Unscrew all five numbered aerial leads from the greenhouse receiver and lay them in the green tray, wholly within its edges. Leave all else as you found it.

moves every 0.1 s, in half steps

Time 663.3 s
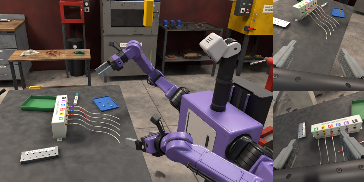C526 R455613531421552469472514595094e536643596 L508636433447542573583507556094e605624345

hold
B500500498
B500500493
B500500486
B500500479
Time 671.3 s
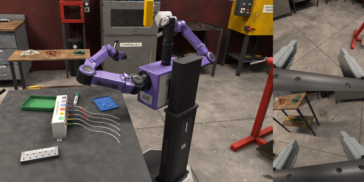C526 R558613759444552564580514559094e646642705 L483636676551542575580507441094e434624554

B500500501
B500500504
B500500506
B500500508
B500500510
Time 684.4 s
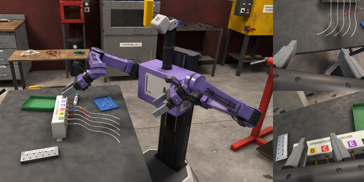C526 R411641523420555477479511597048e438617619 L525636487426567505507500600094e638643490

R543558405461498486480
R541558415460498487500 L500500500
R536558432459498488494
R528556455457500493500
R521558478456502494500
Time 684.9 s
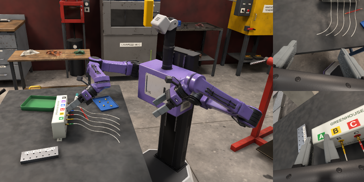C526 R420654507425552459481542589026e437629609 L525636487426567505507500600094e638643490

R513556498456502497500
R509556511458504498500
R509556517458504501500
R509552520460504501497
R506536514473504499500
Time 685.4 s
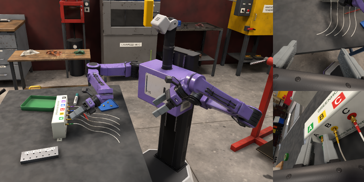C526 R422666509424537447484569571023e433641616 L525636487426567505507500600094e638643490

R502516507487502499500
hold
hold
hold
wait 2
R493514487483502498500
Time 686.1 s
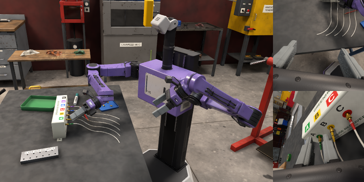C526 R422668510423535446485571569023e433643617 L525636487426567505507500600094e638643490

R487526474467502494500
R483534465462502491500 L500500500
R482526467467500494497
R488516475479500496500
R494510486489500497480
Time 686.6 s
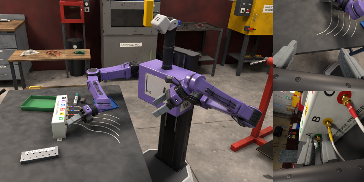C526 R418673503424526440489586550008e434652616 L525636487426567505507500600094e638643490

R498504493
R500500494497498500500
hold
R500502494507498501500
R498504496546500510500
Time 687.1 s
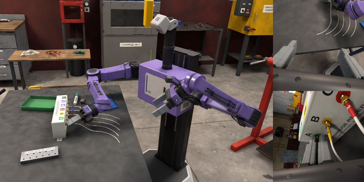C526 R418673503424526441489585551007e434652615 L525636487426567505507500600094e638643490

R499506499590500519500
R499508501620498525500
R499508501631498527500e544412404
R499508504631498527500
R497506506631498527500
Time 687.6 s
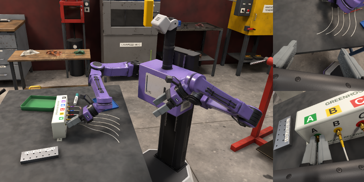C526 R418674504416548474480517597007e441634598 L526636487426567505507500600094e638643490

R495504509631498527500
R496504510632498526500
R496502510631500525500
R496498510624500523500
R496498507584500516500
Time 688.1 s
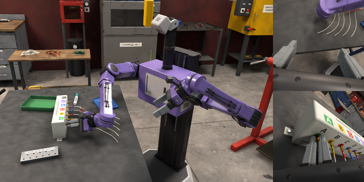C526 R418674505407531519487424563007e465628574 L526636487426567505507500600094e638643490

R497500506534500505510
R496504504466500490500
R497508503415500480500
R497508500383500472500
R497508497373502471500
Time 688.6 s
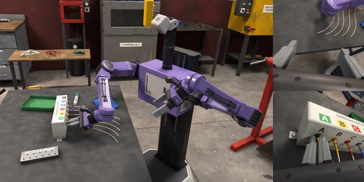C526 R418674505410543504481452586007e458626580 L526636487426567505507500600094e638643490

R500508494370502468500e393542608
R500506492370502468500
R500496492370500471500
R501492493369500473500
R503492494369500473500
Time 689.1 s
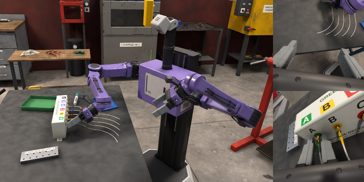C526 R419674503421542457482551584017e437639604 L525636487426567505507500600094e638643490

R501492496378500472500
R500494497413500481500
R500496500462498491483
R501500501529498508500
R500502503585500520500
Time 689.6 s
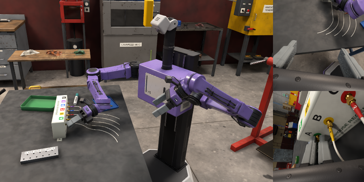C526 R418674503424532444487578562008e434651614 L525636487426567505507500600094e638643490

R500504506618500526500
R499504507628500527500
R497502509630498529500
R499500510630498529500
R499498510630498529500
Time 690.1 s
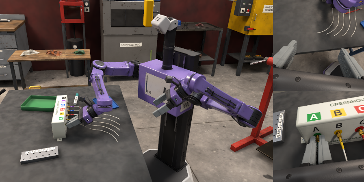C526 R418675504415550484479496598007e445630593 L526636487426567505507500600094e638643490

R497496511630500529500
R496496510631500527500
R497492509622500525500
R499492504583500517500
R500496503533498506510
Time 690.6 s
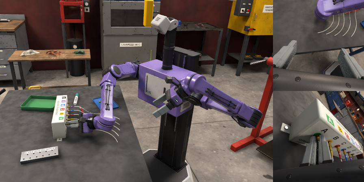C526 R418674506406526524490414551008e468629571 L525636487426567505507500600094e638643490

R500502500466498492500e464490527
R500506497413498481500
R501506493382498474500
R501502490372500473500
R504500490369500473500
